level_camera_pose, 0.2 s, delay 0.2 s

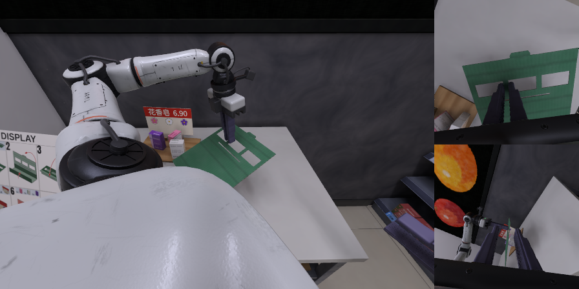R 335 310 153, -43 -3 90, 22 96 14, 34. L 44 346 482, 14 99 5, 53 -3 -85, 10. Base. Head 66 38. Camera 523, 0 62 79, 100 0 0
R584577288457497590522596514034 L511587370514599505553497415010 B500500500 E500500

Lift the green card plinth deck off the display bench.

R580582296456498590524596514034 L529588367515599505546497411000
